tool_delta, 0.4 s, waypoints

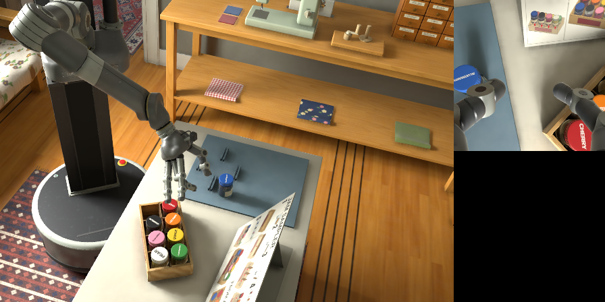R 5 1144 1061, 59 71 -38, -53 -1 -85, 57, tips 0 -41 175, 30 119 162, 0 39 178, -30 125 157. Base. Camera 2087, 6 69 72, 100 -8 0

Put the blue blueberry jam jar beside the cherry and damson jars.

R513391534501498499501t500499500i500504496m500500500r500499501
